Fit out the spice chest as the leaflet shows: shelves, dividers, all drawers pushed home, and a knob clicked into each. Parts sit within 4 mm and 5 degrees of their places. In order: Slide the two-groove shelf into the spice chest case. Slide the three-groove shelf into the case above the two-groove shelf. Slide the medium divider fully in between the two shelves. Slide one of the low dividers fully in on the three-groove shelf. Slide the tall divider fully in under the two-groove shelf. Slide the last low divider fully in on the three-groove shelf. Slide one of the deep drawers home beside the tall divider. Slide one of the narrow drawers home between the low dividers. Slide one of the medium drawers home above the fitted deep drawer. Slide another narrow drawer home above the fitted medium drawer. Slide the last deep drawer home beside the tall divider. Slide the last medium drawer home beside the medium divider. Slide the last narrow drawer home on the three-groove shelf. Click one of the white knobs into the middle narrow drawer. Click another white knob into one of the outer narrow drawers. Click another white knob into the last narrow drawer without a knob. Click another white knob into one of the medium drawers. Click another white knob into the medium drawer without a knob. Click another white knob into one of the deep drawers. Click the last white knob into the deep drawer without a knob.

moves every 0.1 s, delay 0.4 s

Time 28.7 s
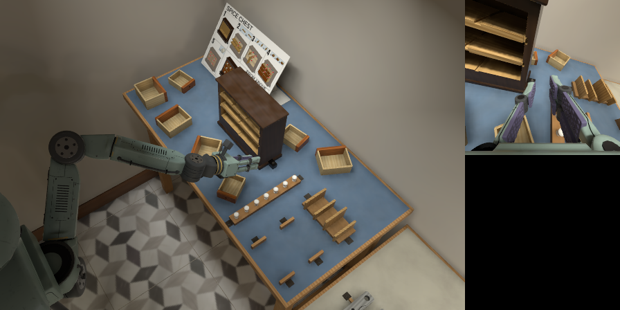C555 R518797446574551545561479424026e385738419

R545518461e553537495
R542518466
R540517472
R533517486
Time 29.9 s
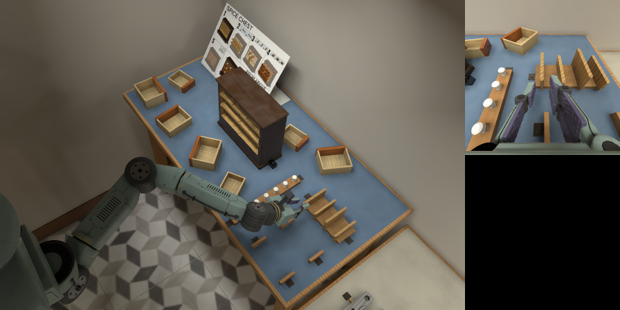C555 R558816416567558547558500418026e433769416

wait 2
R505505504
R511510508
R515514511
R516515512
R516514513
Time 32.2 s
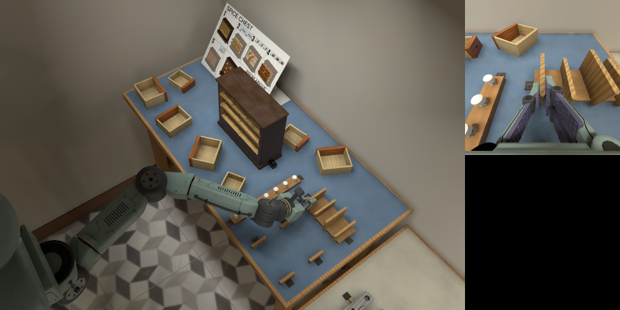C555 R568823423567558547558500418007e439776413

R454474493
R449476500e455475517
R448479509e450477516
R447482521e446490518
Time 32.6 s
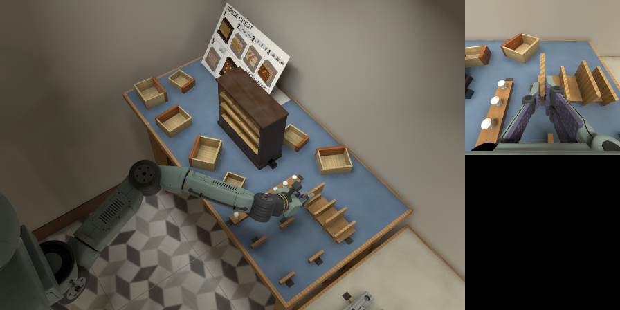C555 R563812422567558547558500418007e434769415

R449486530e445506519
R450488537
R451489539
R452488539
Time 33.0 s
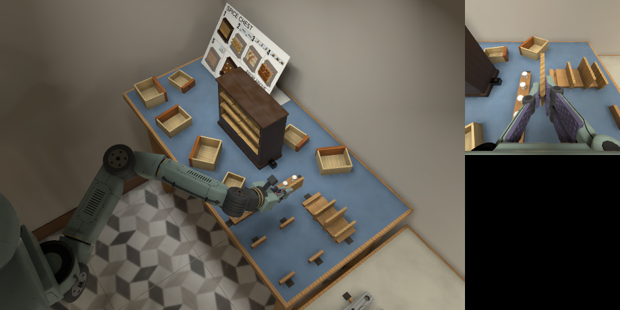C555 R545803421567557547558500418007e415759422

R452490540
R457491541e451500498
R462493543e458500496
R467495544e466502496
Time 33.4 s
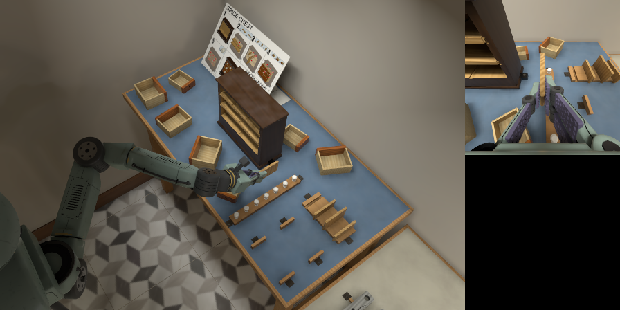C555 R521796436567558547558500418007e392760429

R472497543e473505497
R476498543e479507498
R478499543e485509499
R482500537e489507499
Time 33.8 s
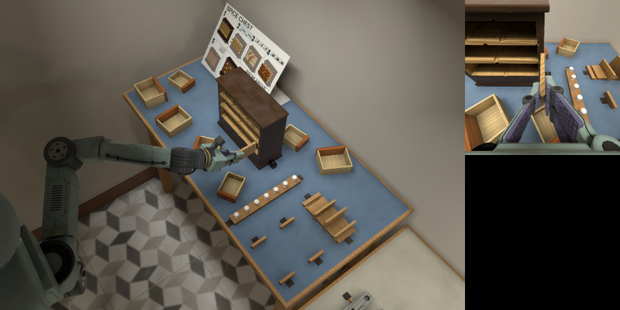C555 R502792453567558547558500418007e371760429

R486500530e494506500
R493500517e497503500
R498500506
hold
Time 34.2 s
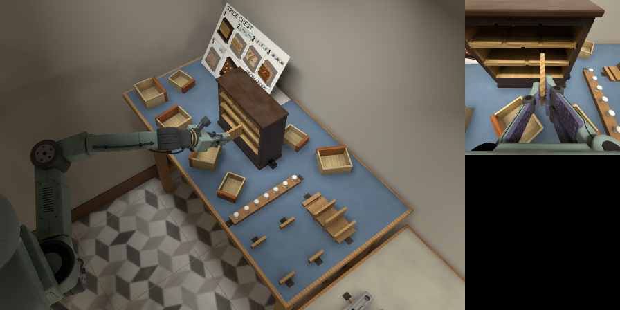C555 R492791472567558547558500418007e362763428

hold
hold
hold
hold
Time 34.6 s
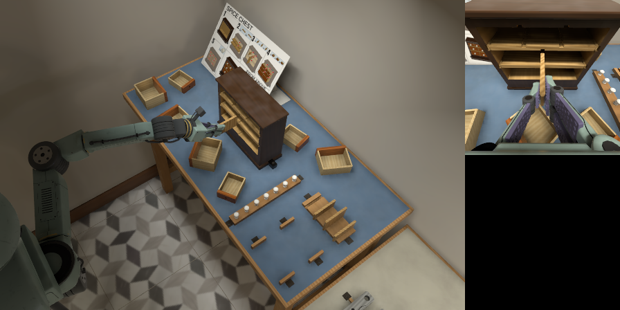C555 R488791480567558547558500418007e360765428

R501500501
R502500502
R504501503
R506501504
R508500505
R508500506
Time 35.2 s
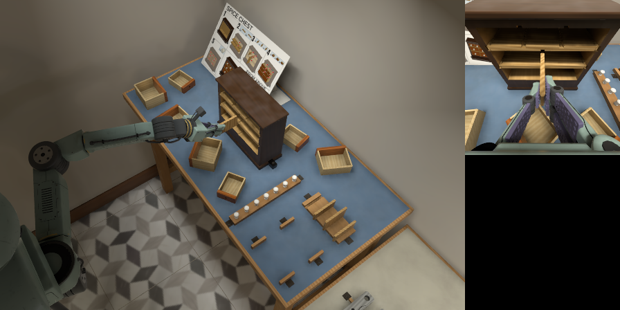C555 R488791480567558547558500418007e360765428

R506500505
hold
hold
hold
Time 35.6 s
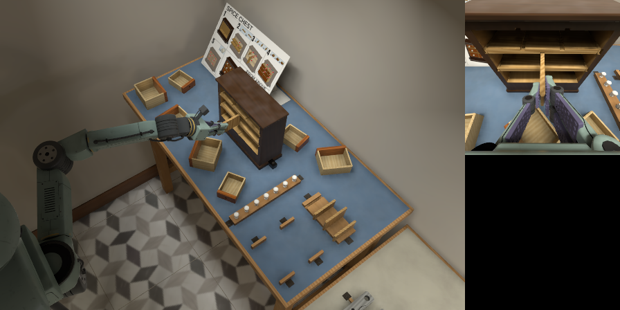C555 R491792482567558547558500418007e363765429

R508500506
R517500512
R521500515
R518500513501500500511
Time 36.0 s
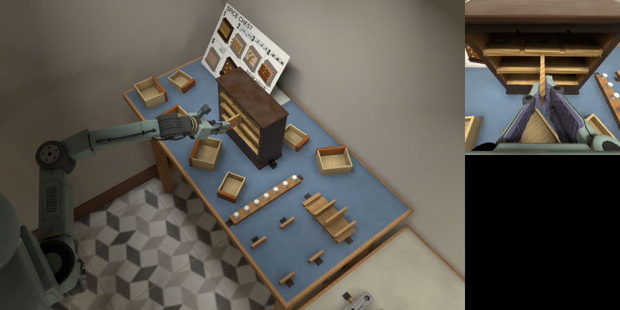C555 R492792483567558547558500418007e365766429

R511500508
hold
hold
R498500498e496497499
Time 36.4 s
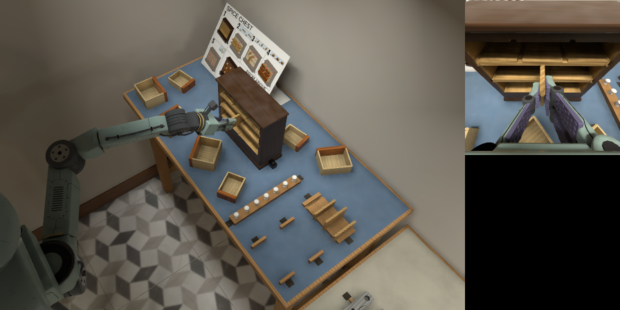C555 R499792488566558547558500418007e372767430

R488502492e484495497
R478504485
R474506482
R477507485
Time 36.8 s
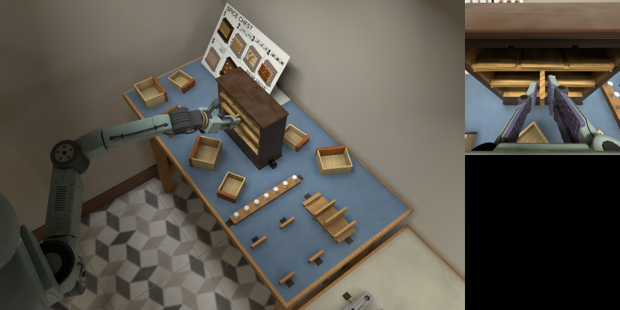C555 R501792489567558547558501418018e375767431

R482510497
R490510508
R504507514
R517503516e520503505
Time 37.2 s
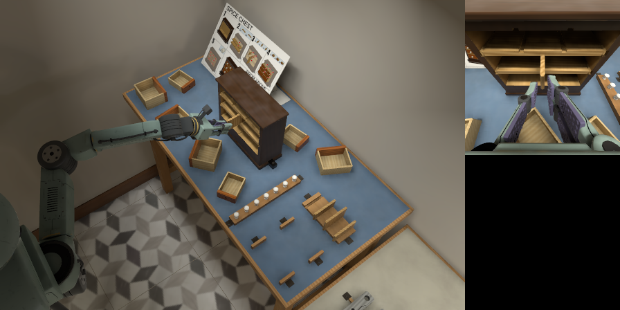C555 R492793483567557548558501418018e366766429

R523501517500500499500e525501505
R523500516
R517500512500500500500
R511500508
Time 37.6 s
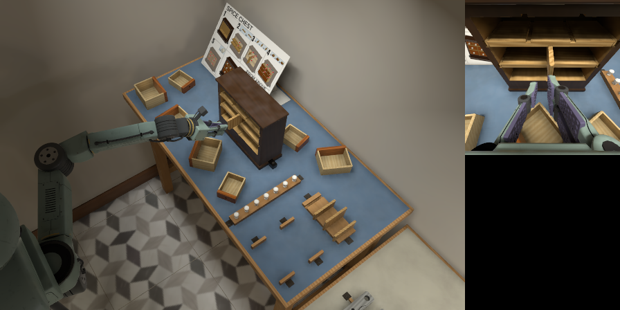C555 R490797486567557547558500418018e363769429

R507500505
R505500504
R503499502
hold
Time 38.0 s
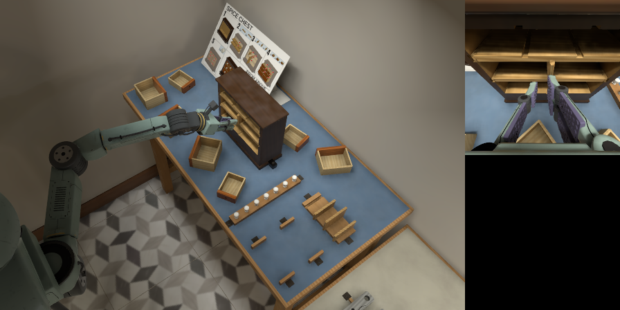C555 R499797492567557547557500418018e373770431

hold
R490498492500500499507
R480497481
R483498467e473490494
R497500456
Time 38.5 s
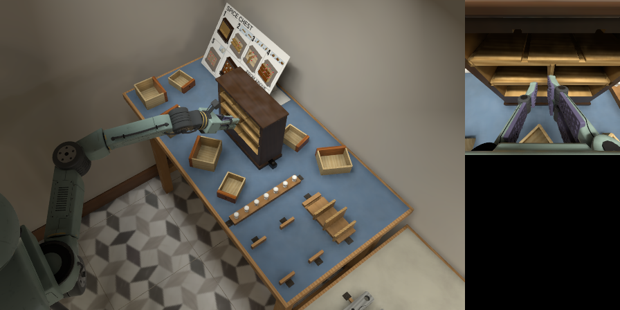C555 R500797493567558547557500418018e375770432

R515505449500500501500
R528506448
R535506448
R535506449e532496503
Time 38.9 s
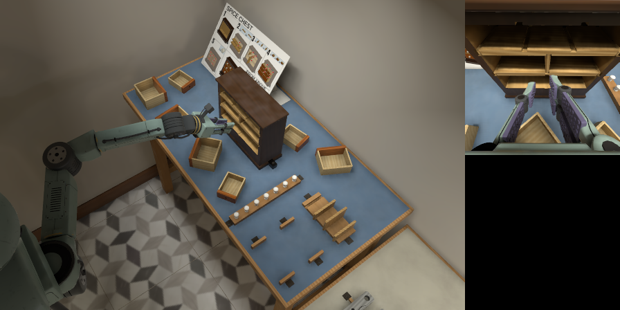C555 R495796486568557547557500418025e367769430

R535507449e536494501
R536507449
R537508451
R538508451
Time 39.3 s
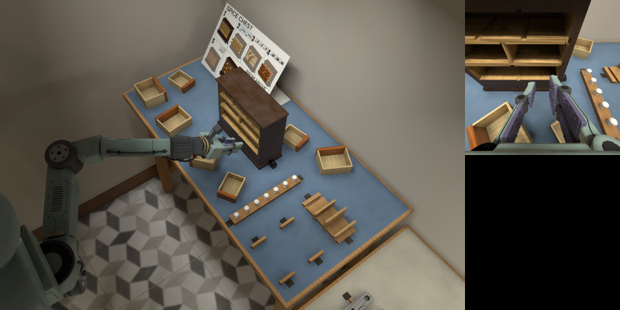C555 R502798467567557547557500418025e373766430

R539509455
R541509455
R543511456e552503487
R543511458e552504483
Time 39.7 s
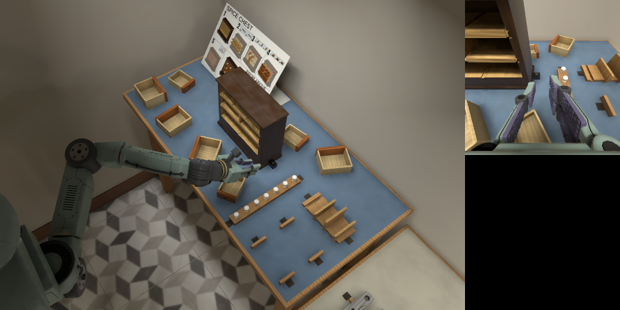C555 R519801443567557547557500418025e389765430

R544511459e551506480
R543512461e549508477
R541512466
R537513475
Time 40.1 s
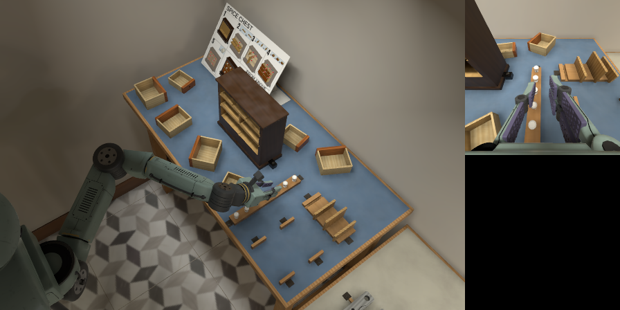C555 R537805424567557547558500418025e411767426

R530514490
R522514503
R511509506
R504503503
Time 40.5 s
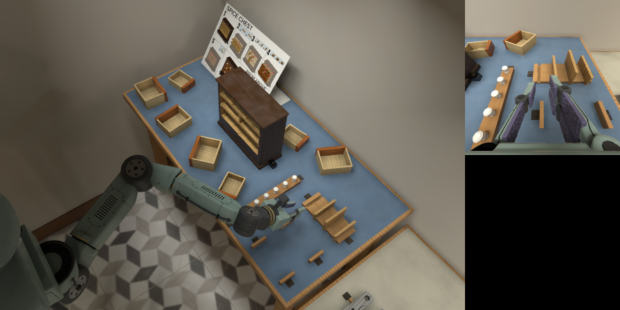C555 R555810407567558547558500418025e432770417

hold
hold
hold
hold
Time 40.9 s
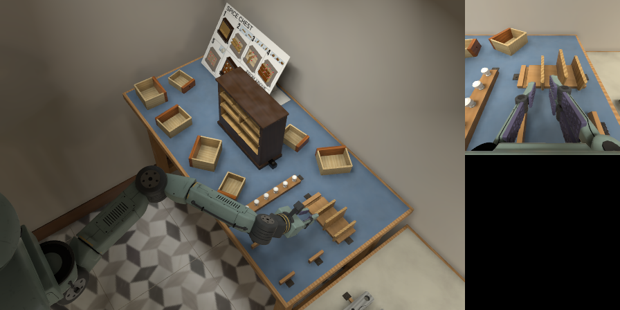C555 R565816406567558547558500418025e441775411

R505505504
R511510509
R515514512
R516515512
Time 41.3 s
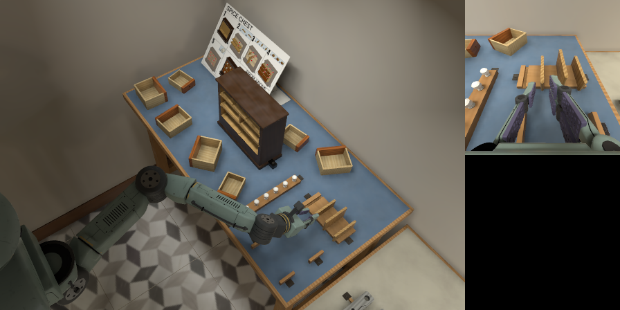C555 R565816406567557547557500418025e440775411

R517515511
R515513511500500499475
R509508507
hold
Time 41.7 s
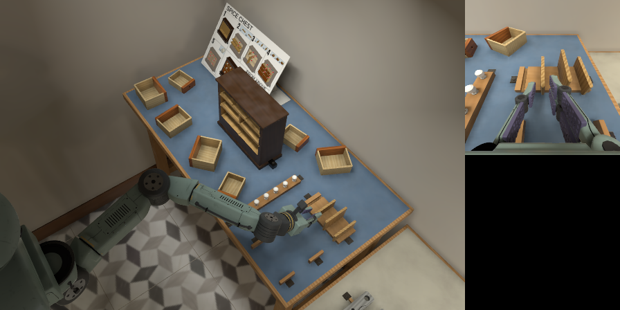C555 R569819409567557547558500418025e443777410

hold
hold
hold
R500500500
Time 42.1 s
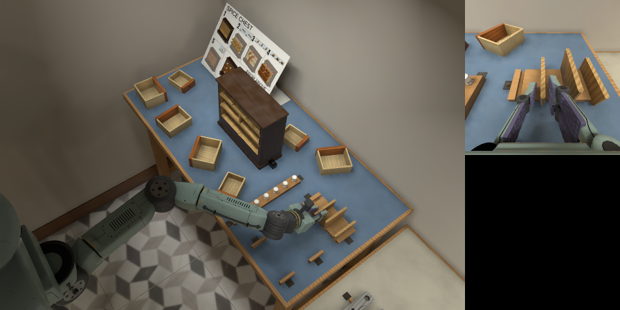C555 R575824413567557547558500418018e446782407

hold
hold
R500498500
R500494500
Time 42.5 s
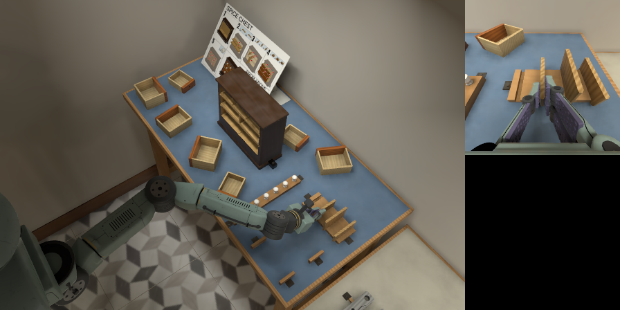C555 R575824413567557547557500418007e446782407

R500484500e500487499
R498475499e498483500
R488471497
R476473495
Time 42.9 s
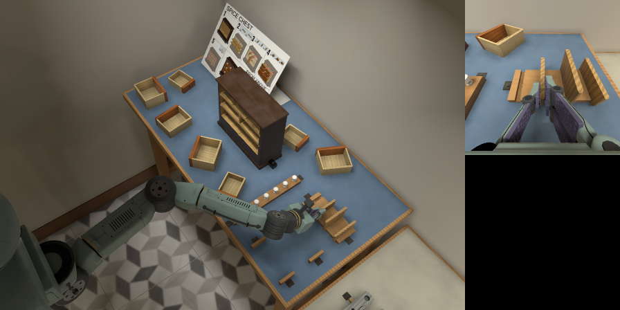C555 R575824413567557547557500418007e446782407

R463473494
R454473494
R449474500500500501500
R449476509e455478522
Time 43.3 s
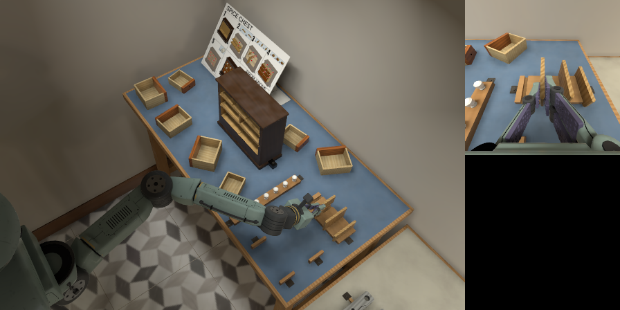C555 R573815412567557547557500418007e445776408

R451477522e452481521
R454480532e450487519
R455481539e447491517
R456481540e448492513
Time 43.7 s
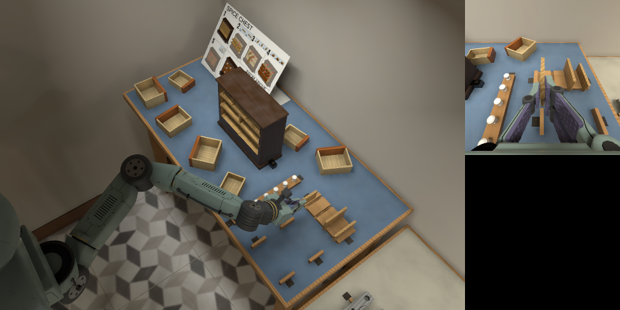C555 R552802411568557547557500418007e430768417

R457481540e449494510
R457482540e449495507
R457481541e450497504
R458481540e452498501
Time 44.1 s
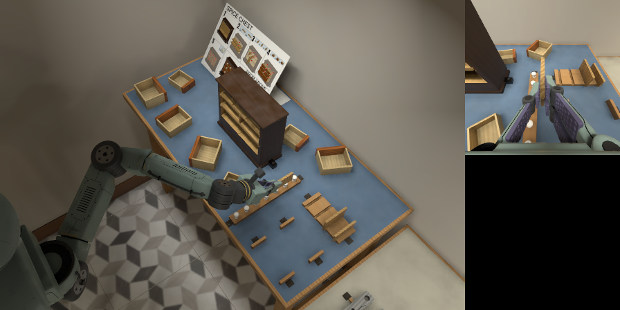C555 R532794425567557547557500418007e409762426

R458482540e455500499
R458483542e457501497
R463486542e464502496
R466489544
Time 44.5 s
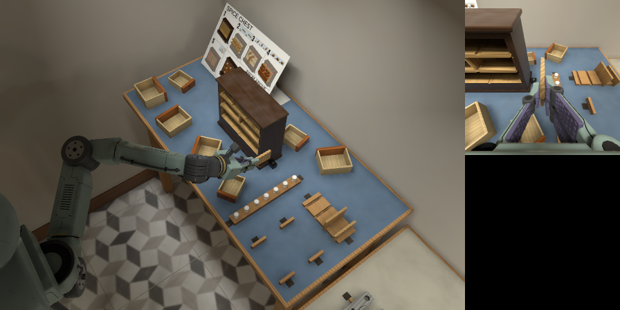C555 R514785442567557547557500418007e387759429

R471492542
R474495542
R477497543e487508499
R479499543
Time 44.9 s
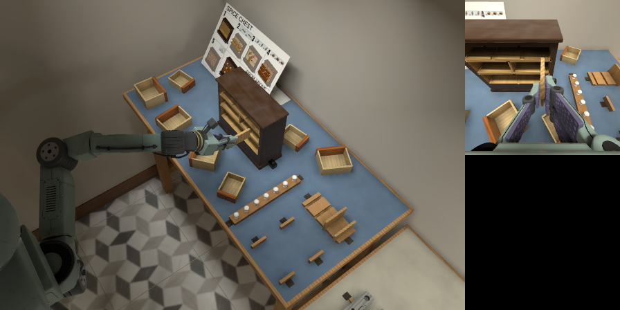C555 R497779460567557547557500418007e369760428

R483500537
R487500530
R492500518
hold
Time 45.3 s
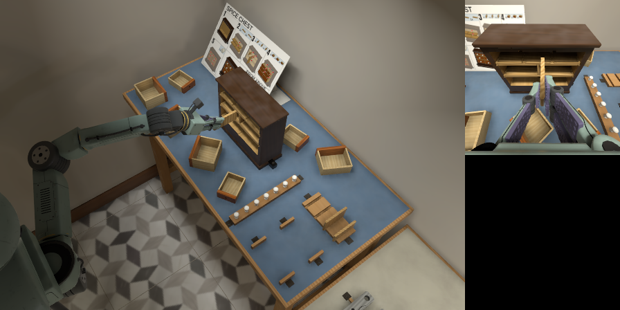C555 R486777478567557547557500418007e361764428

R500500500
hold
hold
hold
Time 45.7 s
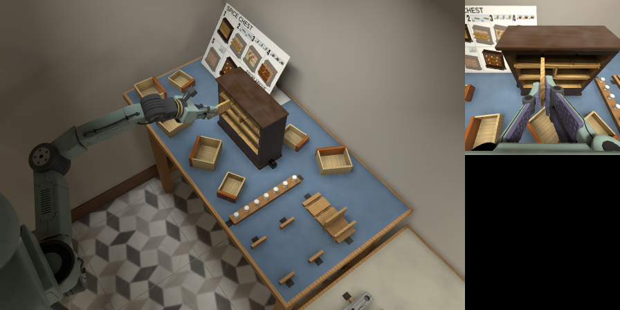C555 R482777489567557547557500418007e360767428

hold
R501500500
R503500502500499500500
R505500503
R507500504
R508500506
R508500506
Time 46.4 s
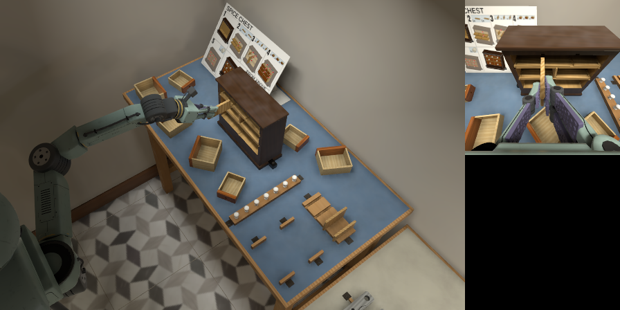C555 R482777489567557547557500418007e360767428

R506500505
R503500502
hold
hold
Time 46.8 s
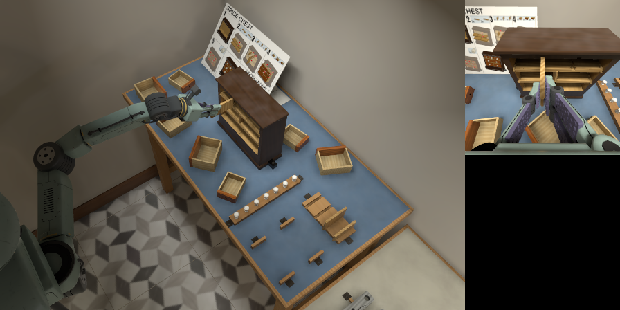C555 R485777491567557548558500418007e363767429

R508500506
R516500512
R520500514
R519500513500500500511
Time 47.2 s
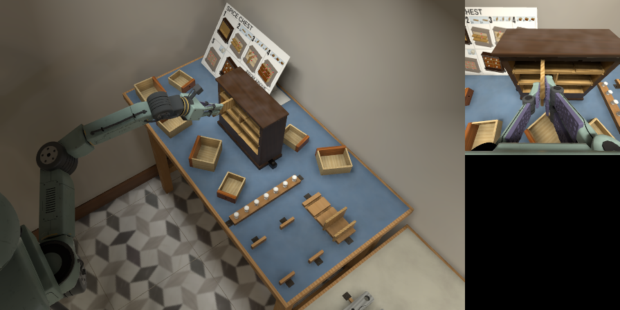C555 R486777492567557548558500419007e365767429

R511500507
hold
hold
R498500499
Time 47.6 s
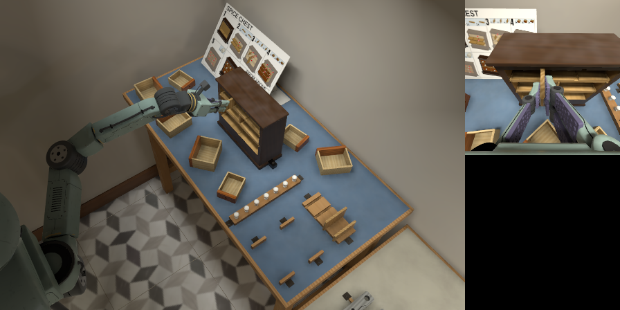C555 R492777496567557547558500418007e372768431

R488502492e484497498
R478505485e471498496
R473507482e466502495
R476510486e471505495
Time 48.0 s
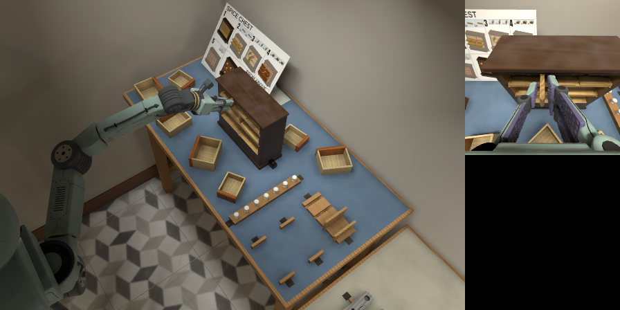C555 R495777497567558547558500418018e376768431

R482513496
R490514507
R505510514
R518504516
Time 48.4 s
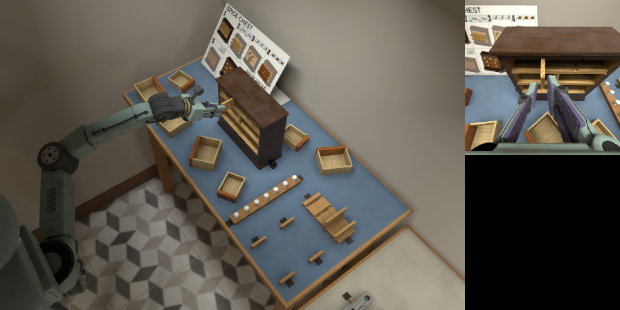C555 R486779492567557548558500419018e366768430

R524501516
R523500516
R517500513e522499503
R511500508e513497501
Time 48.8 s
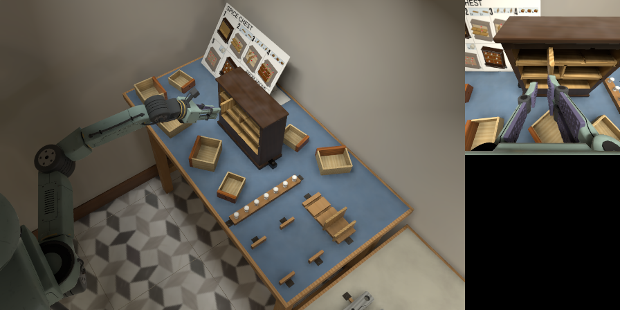C555 R483783494567557548558500418018e362771430

R506499505
R505499504
hold
hold
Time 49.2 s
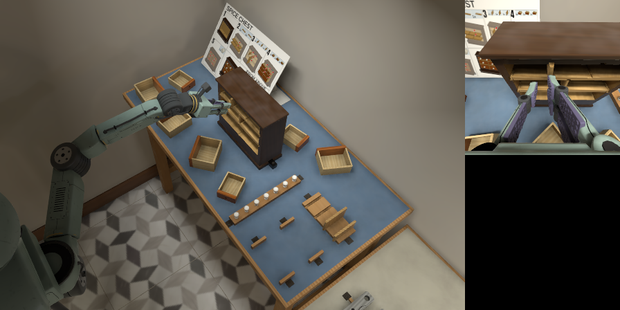C555 R493784501567558547558500418018e374772432

hold
R490498492500500499507
R480497482
R483499468e471493495
R497502456
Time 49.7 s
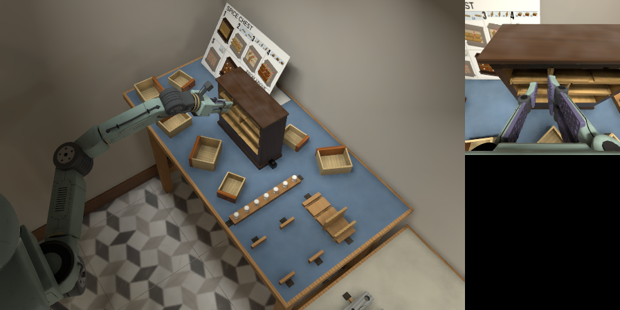C555 R494784502567558547558500418018e376771432

R515506450
R528507449
R534508450e521491502
R535508450e524488501
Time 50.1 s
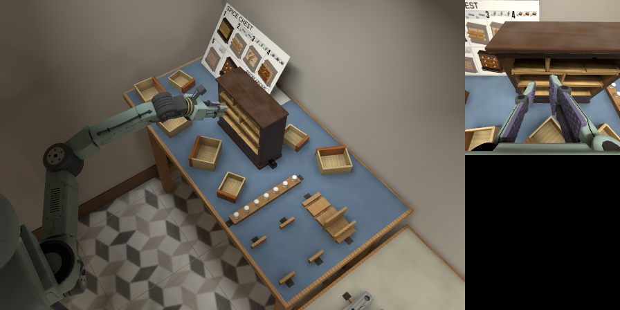C555 R488783494567557547558500418025e367771431

R535508448e529490501
R534507450
R535508449
R535509450
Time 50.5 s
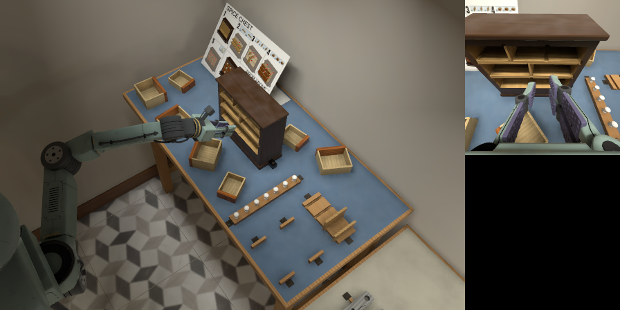C555 R496785476567557547558500418025e369768430

R536509450
R537510452e545495494
R537512454
R538513455
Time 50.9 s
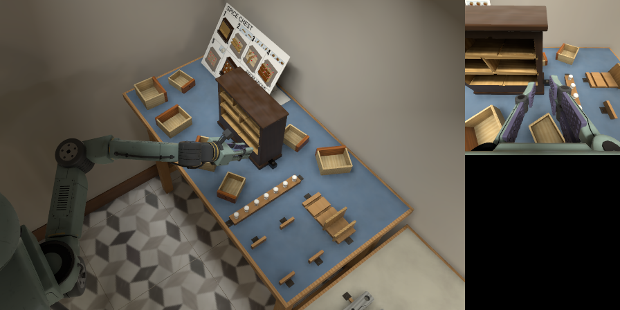C555 R513789452567557547558500418025e382765431

R539516457
R540518458
R541519458e551506480
R542519460500500500500e549507477
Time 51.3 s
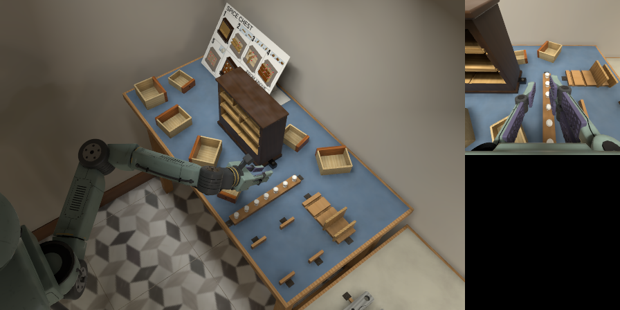C555 R528793431567557547558500418025e401764428

R542520460e549511474
R541521461e546514472
R538520468e540513472
R534519477e532514475
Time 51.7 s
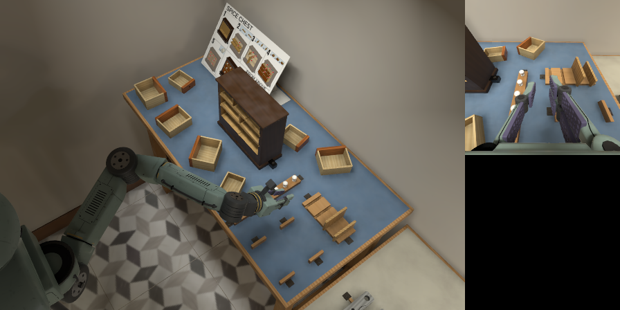C555 R545801413567557547558500418025e422766422

R529518491e523513481
R522515502
R511509506
hold
